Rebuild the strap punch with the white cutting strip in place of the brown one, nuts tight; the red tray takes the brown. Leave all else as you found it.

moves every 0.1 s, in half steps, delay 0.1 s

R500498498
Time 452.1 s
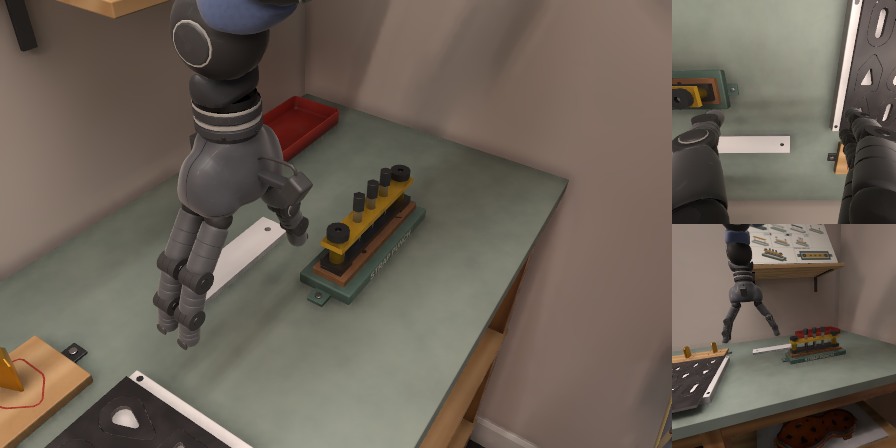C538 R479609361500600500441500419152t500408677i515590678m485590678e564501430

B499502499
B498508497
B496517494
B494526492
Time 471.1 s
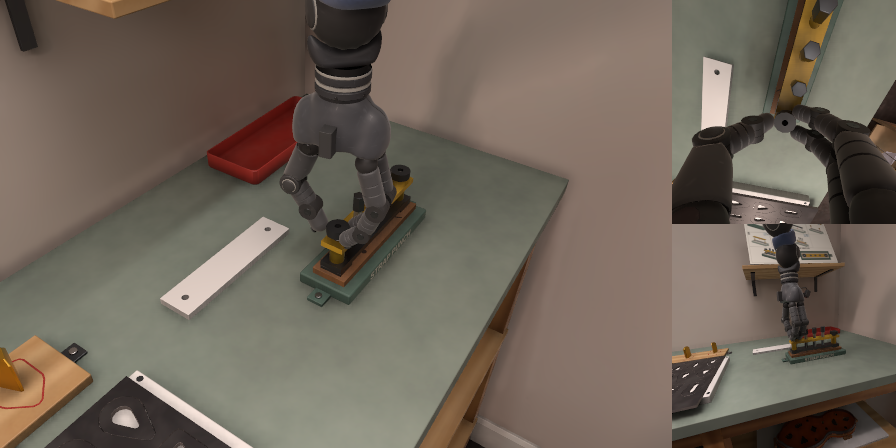C538 R505613390500600500594500466021t500476676i515520678m485520678e612501379

R498498496500454500500t500511496i500489497m500490497
R500496496500424500500t500511495i500488496m500489496e495484487
R500492496500438500500t500512495i500488496m500488496
R500488496t500513495
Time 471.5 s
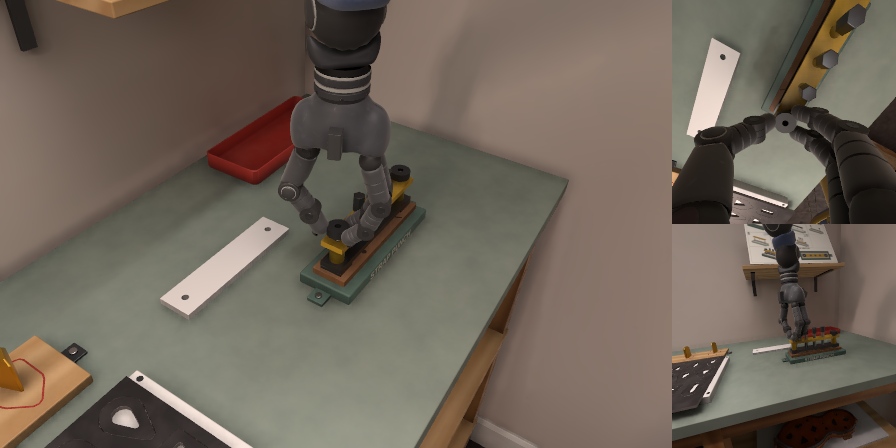C538 R505613390500600500600500494017t500479676i515518678m485518677e611499378

Rt500514494i500487495m500487495
hold
Rt500515494i500487495
hold
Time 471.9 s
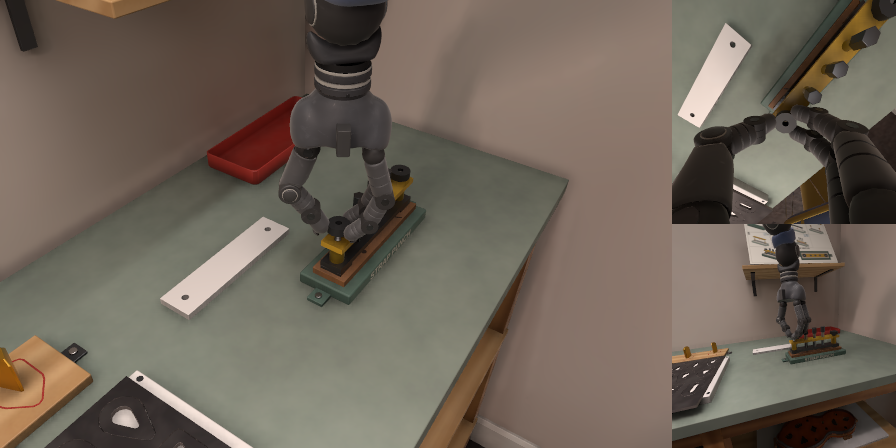C538 R505612390500600500600500506016t500479675i515518678m485518677e611497377

R498494498
R498482498
R500464496
R509444493502502500500
R519436490502506500500
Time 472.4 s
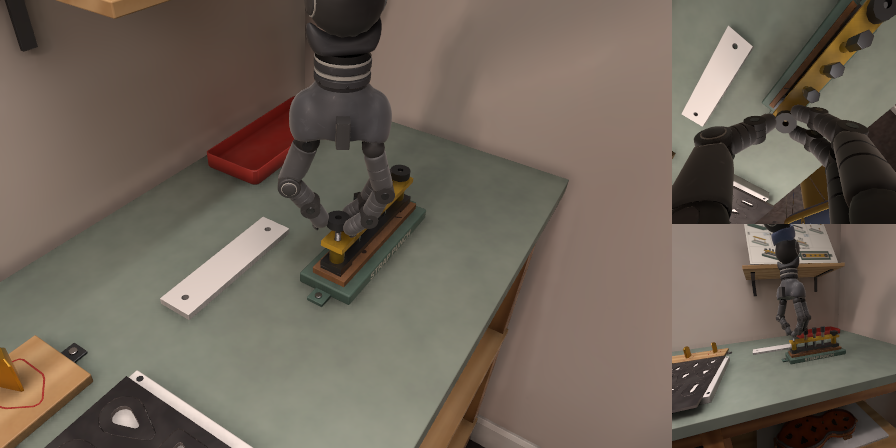C538 R505609390500600500600500506016t500479675i515518678m485518677e612496376

R538476484500514500500e541494497
R557530478500522500500e552520518
R565568475500526500500e557540531
R565574475500526500500e555546532
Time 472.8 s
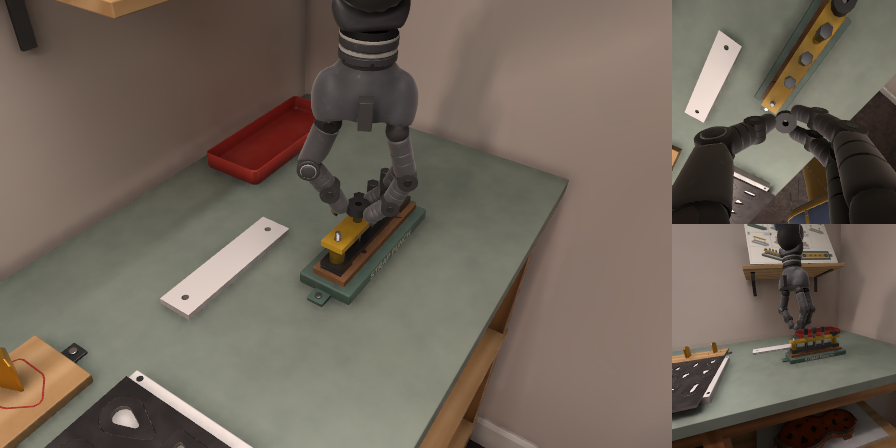C538 R513604387500600500600500496016t500479675i515518678m485518677e620494375

R565574473498524498500e553546530
R561570473500524500500e549544528
R553568478500520500500
R542564483500516500500
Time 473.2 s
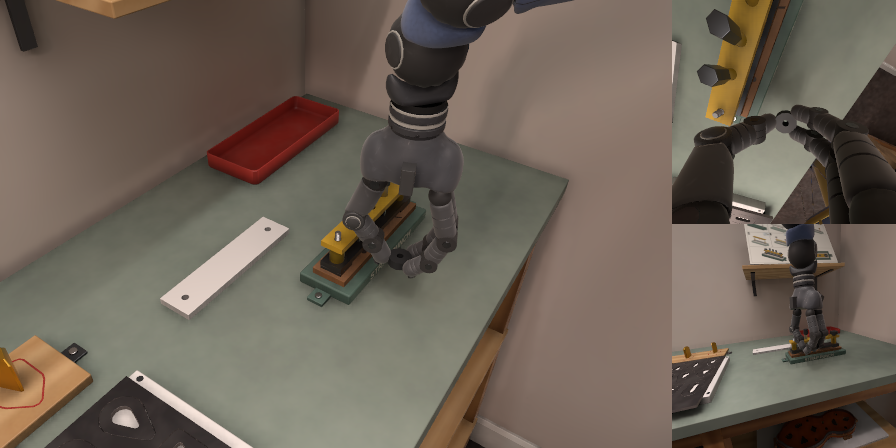C538 R526621382500600500598500478016t500479675i515518678m485518677e632503381

R523552489
R509534493t500512496i500489496m500489496
R500514496500500498500t500504499i500496499m500496499
Rt500499500i500501500m500501500
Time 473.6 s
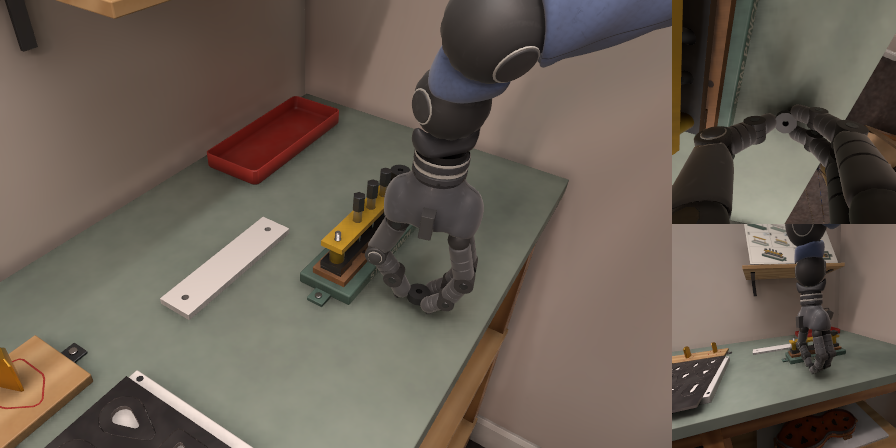C538 R532632380500600500596501471016t500479675i515518678m485518677e635510385

R498496498t500498500i500502500m500502500
Rt500497500i500503500m500503500
Ri500503500m500503500
Ri500503500m500503500
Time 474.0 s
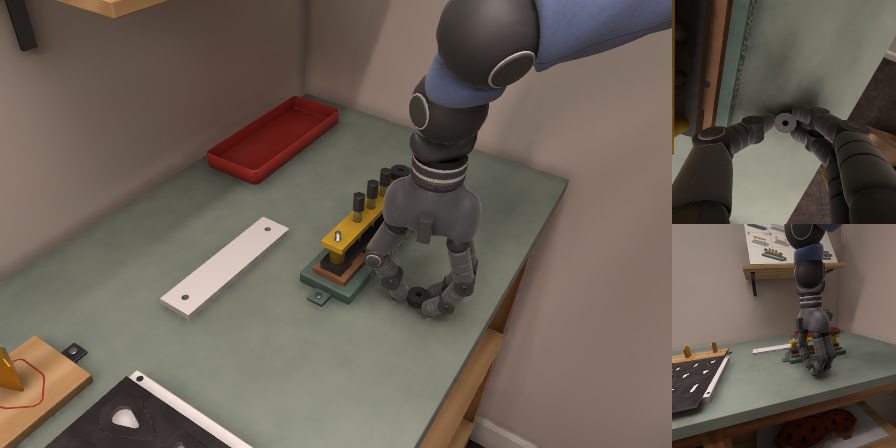C538 R532633380500600500596500471021t500476676i515520678m485520677e634510385

Rt500499500i500504500m500504500
Rt500499500i500504500
Rt500498500m500503500
hold
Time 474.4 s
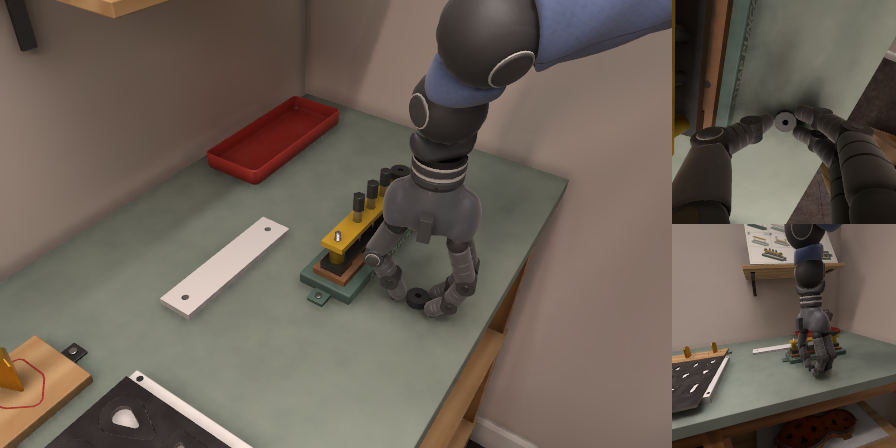C538 R532633380500600500596500471027t500475676i515524678m485524678e634510385

hold
hold
R500474498
R500448498500502500500t500500501e514480483
R499420506500506500500e519466474
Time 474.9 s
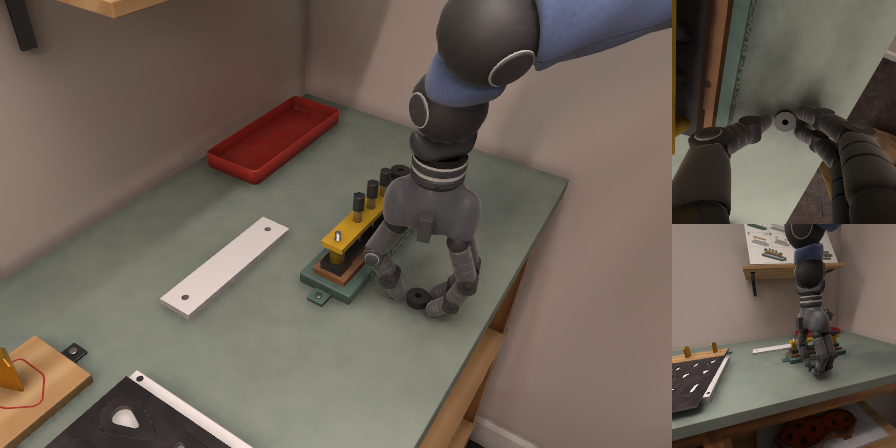C538 R532631380500600500596500471030t500473676i515526678m485526678e635509384

R498406518500512500500e517464472
R494414538500522500500
R493436558500532500500
R492454570500538498500
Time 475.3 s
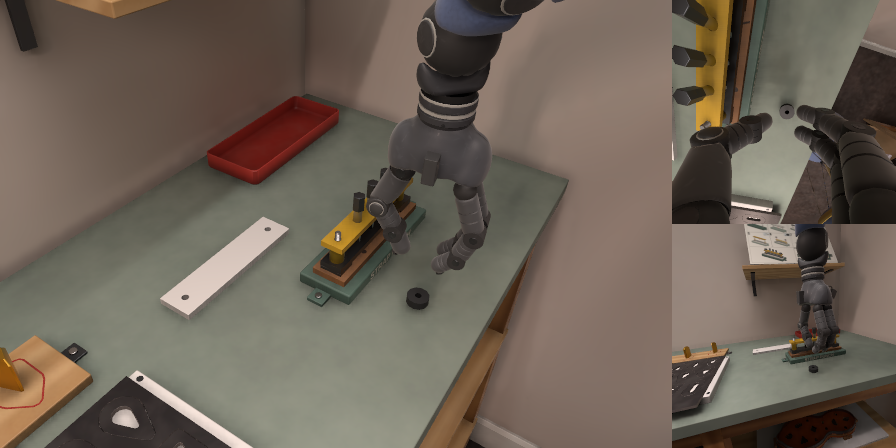C538 R532614384500600500593500462030t500473677i515526678m485526678e638502379

R494460570500540498500
R492462568502540498500e486494498
R493462566502540500500e484494498
R493462566502538500500
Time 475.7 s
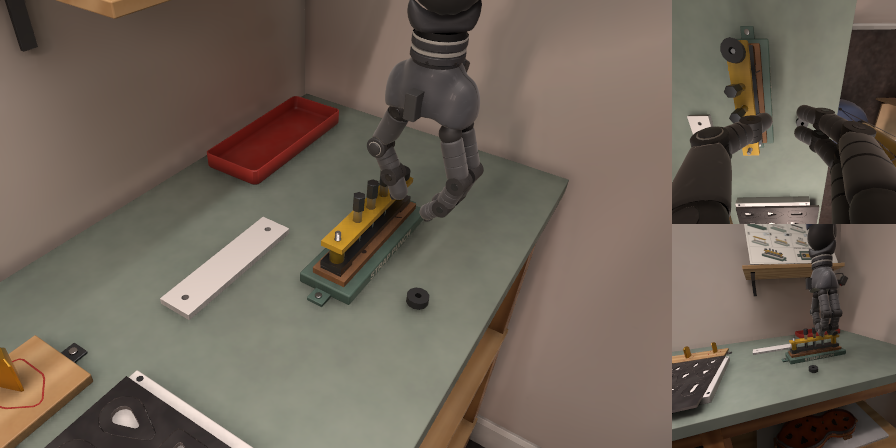C538 R530606400500600499578499438030t500473677i515526678m485526678e637501378

R493464566502538500500t500499500i500501500m500501501
R492464568502540498500
R494466568502540498500e465482490
R493486564502538498500e463480488
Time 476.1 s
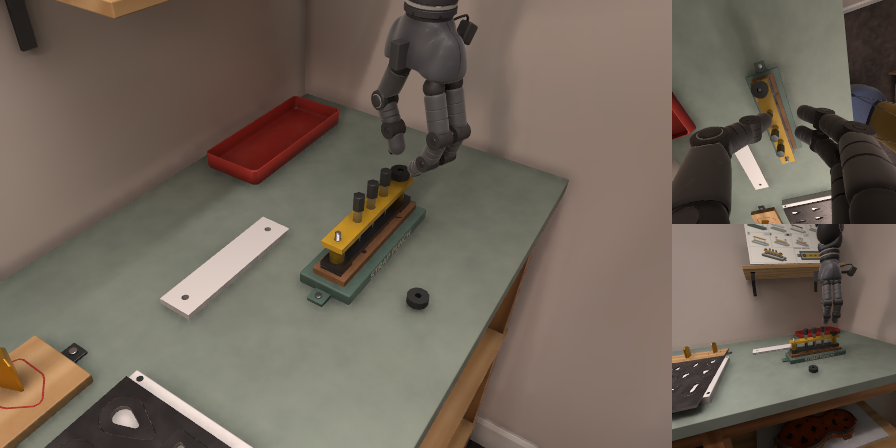C538 R529598414500600499558499418032t500472677i515526678m485526678e632500378

R494510556502532500500e472500503
R496554534502520500500e487530525
R501584512t500503500i500497500m500497500e502546534
R502580498t500507498i500496499m500494498
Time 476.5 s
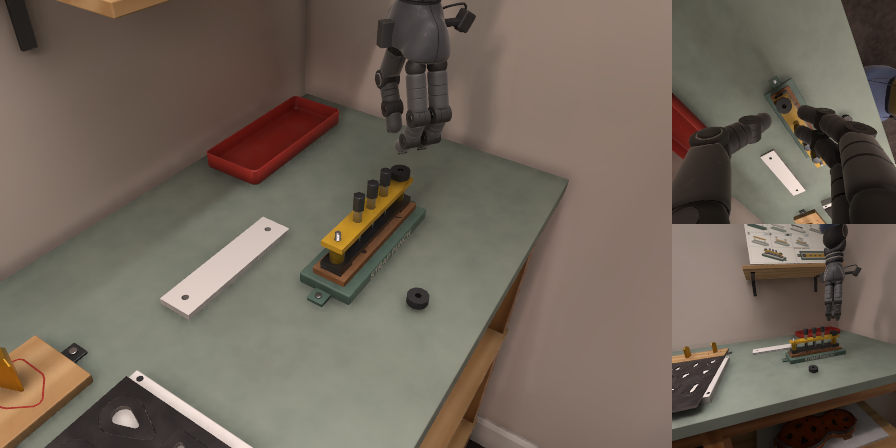C538 R528601426500600499538499407032t500472677i515527678m485527679e626500378

R500552496t500504500i500497500m500496500
R499524494t500505500i500495500m500495500
R498508496t500503501i500500501m500496501
Rt500501500m500499500
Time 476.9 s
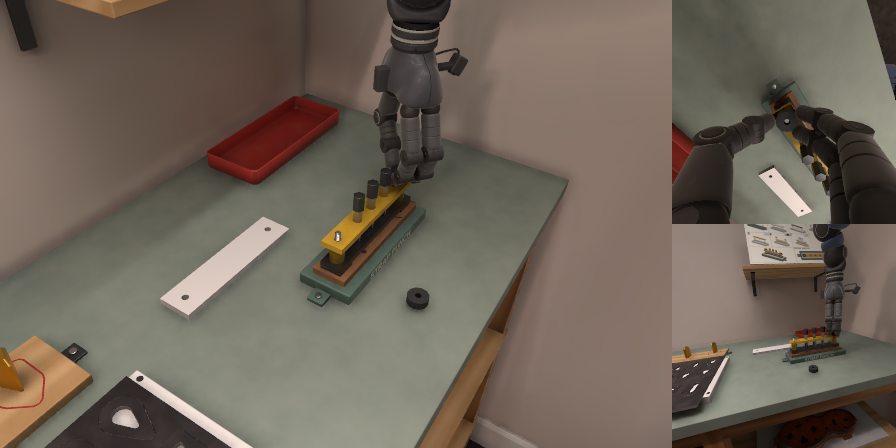C538 R528614426500600500537500407023t500477676i515524678m485522678e627506383

R498498498500494500500t500509496i500493497m500493497
R498498496500460500500t500520491i500483494m500485494
R498498496500422500500t500520491m500484494e491484489
R498496496500402500500i500484494
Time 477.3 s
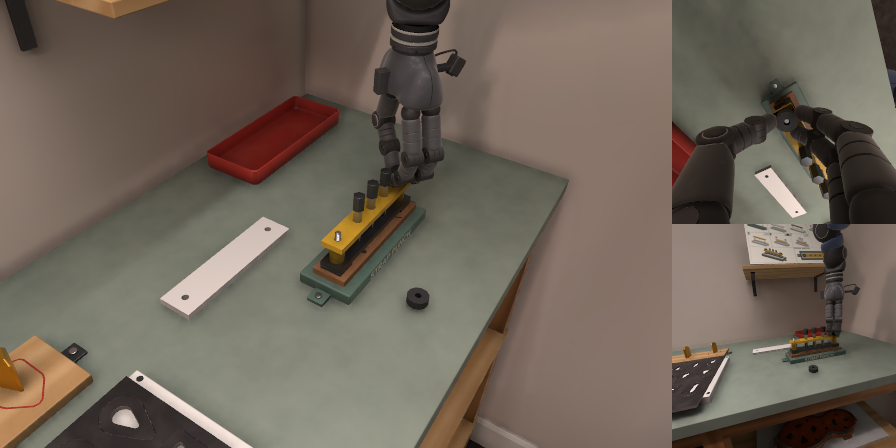C538 R528614426500600500548500412018t500480675i515522677m485519677e627506383

R498496496500398500500t500521490i500482493m500483493e488476485
R498496496500400502500t500524488i500480492m500481492
R500496496500398502500t500525487i500479491m500480491
R500494498500416502500t500514494i500488496m500489496
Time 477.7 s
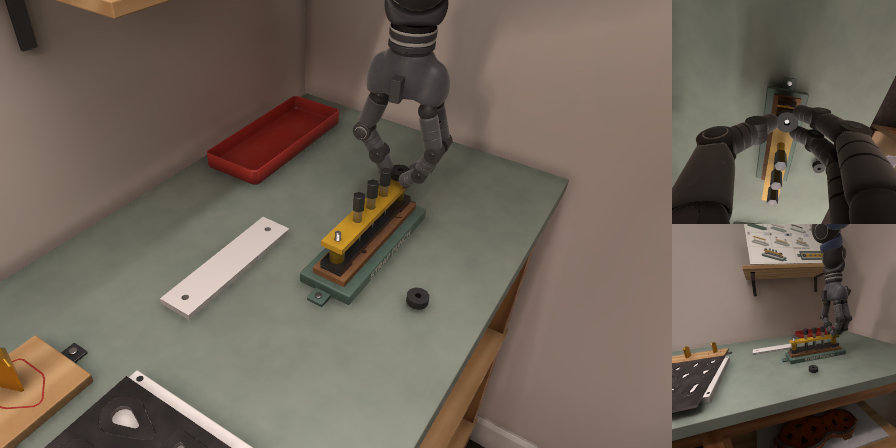C538 R528614426500600500594499465016t500481675i515521677m485519677e624500379

R500492498502456500500t500501500i500499500m500499500
R500492500502486500500t500498500i500502500m500502500
Rt500497500i500503500m500503500e501510508
R498494500500520500500t500497500i500504500m500504500e509532525
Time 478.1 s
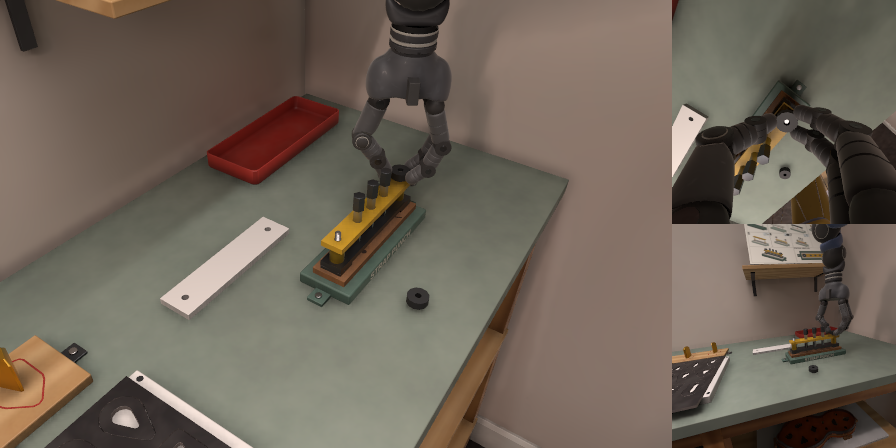C538 R528614425500600500600500504019t500479676i515522678m485520678e624497377

R498496500500558500500e516550536
R500498500500588500500t500498500
R500496498500600500500i500499500
R500496496502594498500i500499500
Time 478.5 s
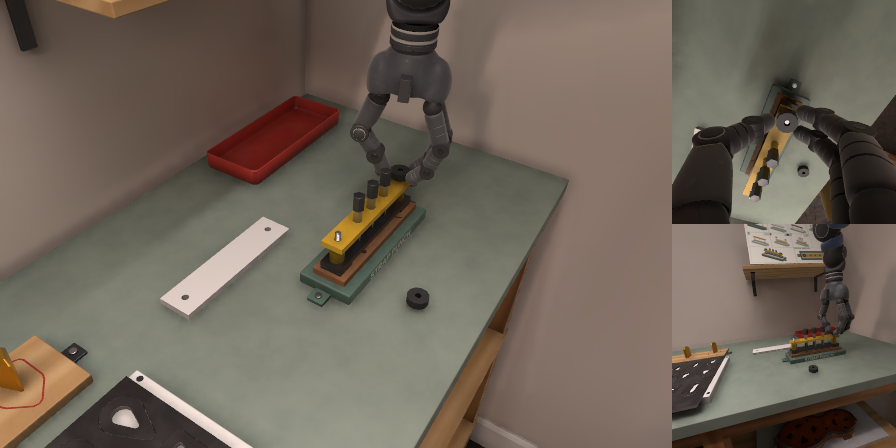C538 R528614426500600500595500469026t500477676i515526678m485524678e627505382

R500496496500560498500e499514510
Rt500498500i500501500m500501500
R498496498500504500500t500497500m500502500
Rt500497501
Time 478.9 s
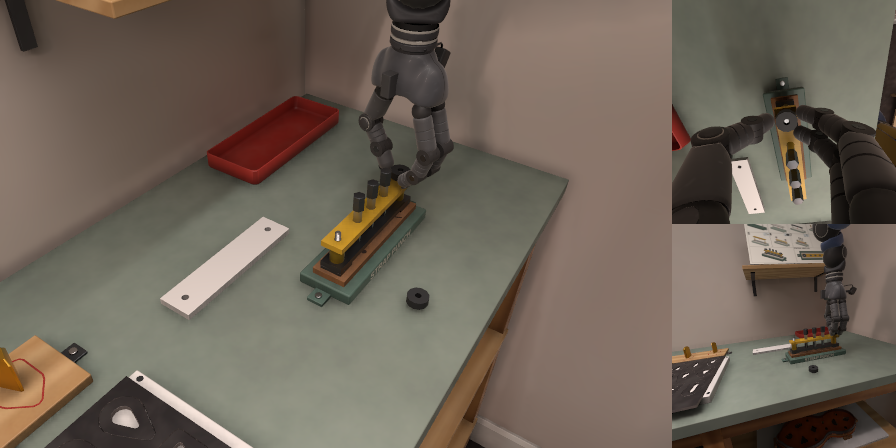C538 R528614426500600500572500430027t500475676i515525677m485524678e628507384

hold
hold
R533496508
R563494515
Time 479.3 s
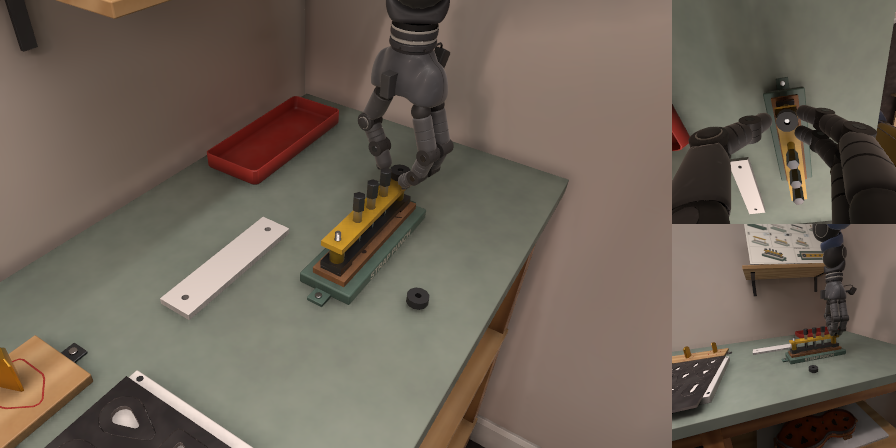C538 R528614426500600500572500430031t500472676i515526678m485526678e627508384

R563494493
R534496468
R497496477
R470496501e468496502
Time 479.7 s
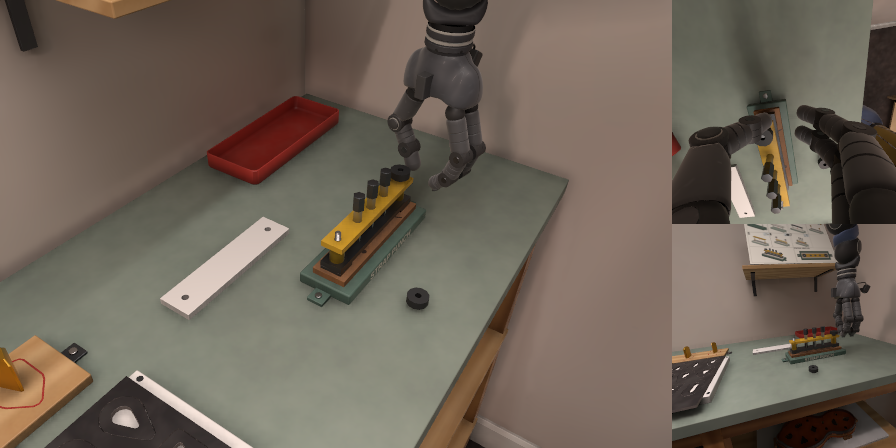C538 R538613424500600500572500430031t500472677i515526678m485526678e638509384

R456498499t500499500e457494503
R449496484t500495501
R456496461t500497501i500501501
R475498451
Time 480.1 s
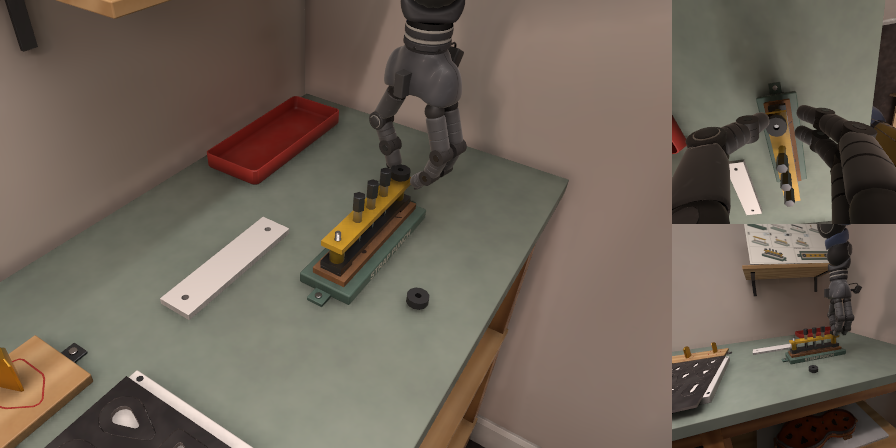C538 R531613424500600500571500430036t500468677i515526678m485526678e632507384

R499498452t500504499
R519498458t500506499
R533498474t500507499
R543498491t500508498
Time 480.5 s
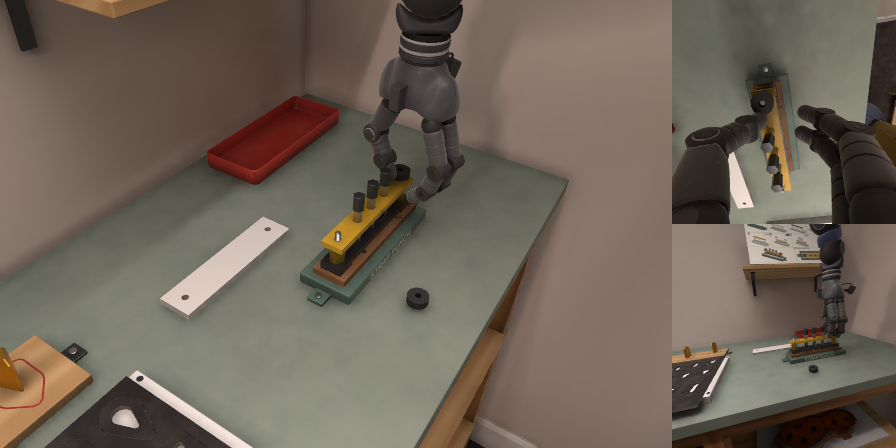C538 R531613415500600500572500431036t500469677i515527678m485526678e633507383

R543496511e534506498
R541498531e526506499
R522498541
R501498542t500497501
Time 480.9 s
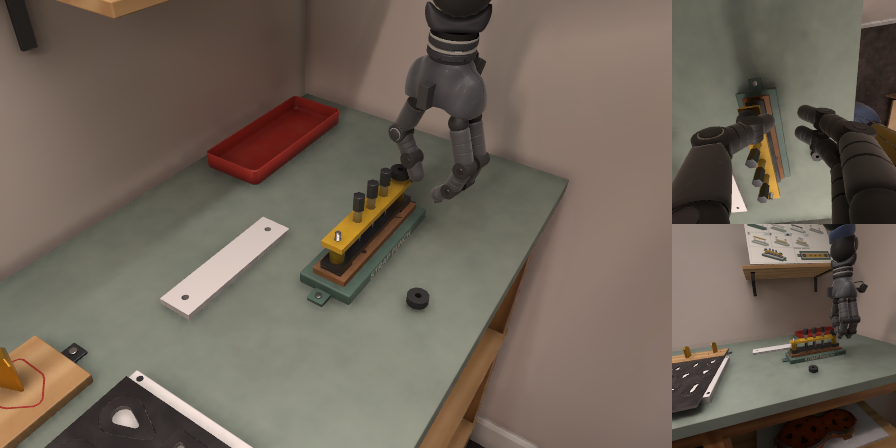C538 R539613419500600500572500431028t500476675i515527678m485526678e640508382

R480496534t500496501
R466496520t500494502
R455496503502500500500t500493502
R451496484t500492502
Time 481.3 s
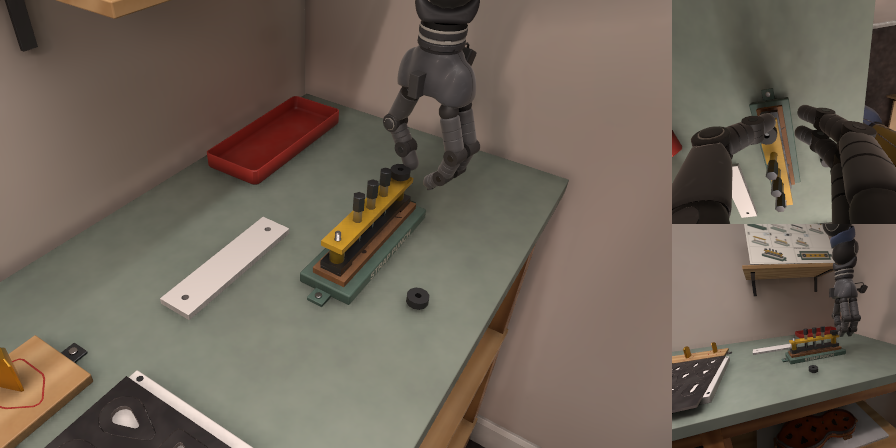C538 R536613426501600500571499430027t500477675i515527678m485526678e636508384

R456496461t500494502
R474498449e488496499
R498498449t500503500e510496497
R519496458t500505499
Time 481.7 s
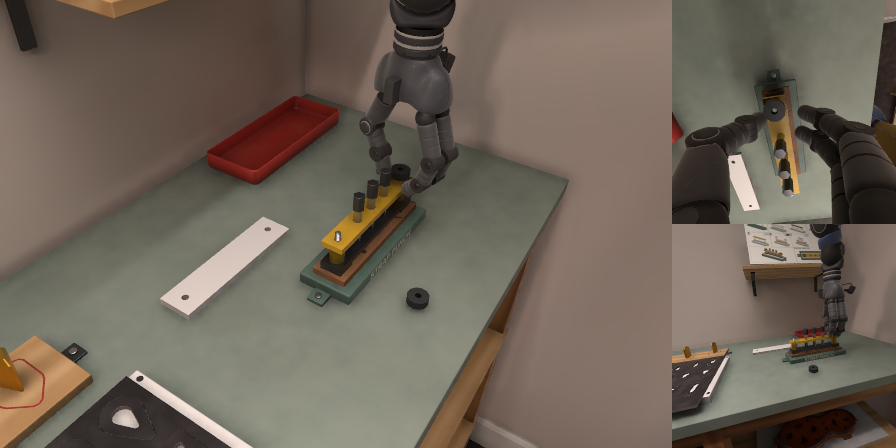C538 R528613419500600501571500430038t500466678i515527678m485526678e630507384

R535496474t500506499
R543498491t500507498
R545498513t500507498
R543500533t500505499
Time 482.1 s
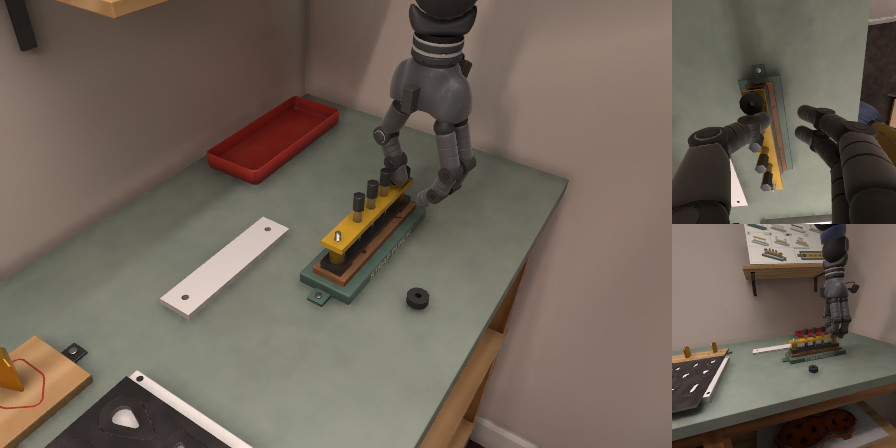C538 R534613414500600500573500432031t500473676i515527678m485526678e637507383

R523498543
R503498543t500497501
R480496532t500497501e467498504
R466496520t500495501e457496503
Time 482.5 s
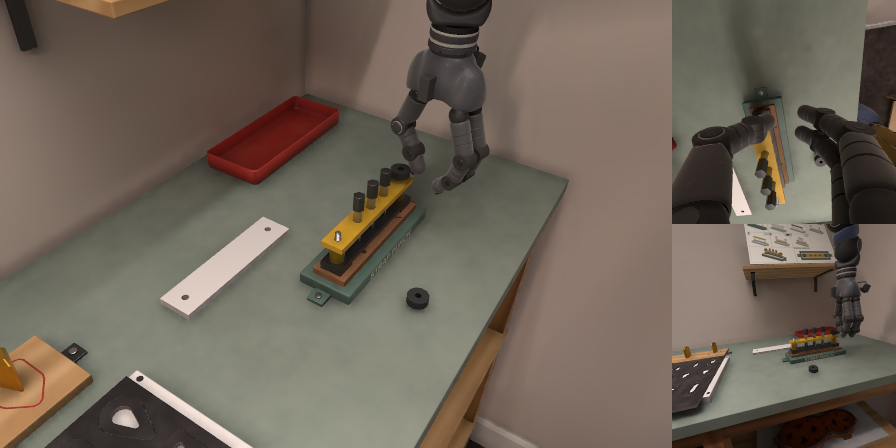C538 R539613424500600500572500430027t500477675i515527678m485526678e640509383

R456496501t500494501
R454496483t500493501
R458496461t500495501
R474498449t500501500
